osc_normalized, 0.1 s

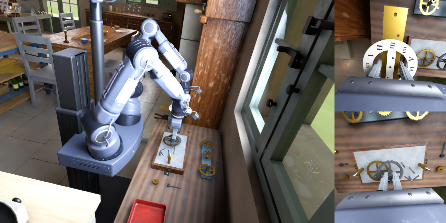R 360 28 117, 0 1 -100, 1 -100 -1, 12. L 359 249 150, -1 0 -100, 0 -100 0, 48. Base. Camera 404 -833 750, -10 86 -50, 98 18 12

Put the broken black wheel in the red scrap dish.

[0.000, -0.001, 0.092, 0.000, 0.000, 0.000, 1.00, 0.000, 0.000, 0.000, 0.000, 0.000, 0.000, 0.31, 0.000, 0.000, 0.000]
